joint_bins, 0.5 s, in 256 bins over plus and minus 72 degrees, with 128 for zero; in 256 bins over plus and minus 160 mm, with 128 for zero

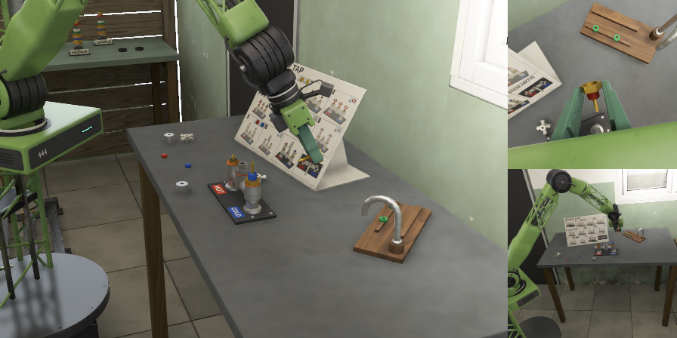R joints 14 39 96 37 29 -77, 964 -156 128, 41 20 -89, 52 -85 5, 32. Torso joints 563. Base. Camera 1260 -1302 616, -32 86 -40, 93 35 0

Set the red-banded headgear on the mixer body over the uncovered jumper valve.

121 125 133 71 123 161 52 128 128 128 128
